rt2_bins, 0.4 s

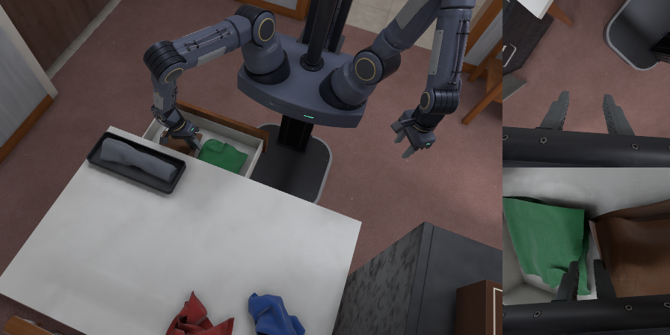R 317 -328 699, 0 50 -87, -1 -87 -50, 19. L 244 363 1023, 0 0 -100, -82 -57 -1, 45. Base. Camera 959 98 1940, -45 -13 -88, -36 93 5

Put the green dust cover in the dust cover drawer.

0 129 123 157 103 127 128 191 128 128 128 128 128 128 151 128 128 128
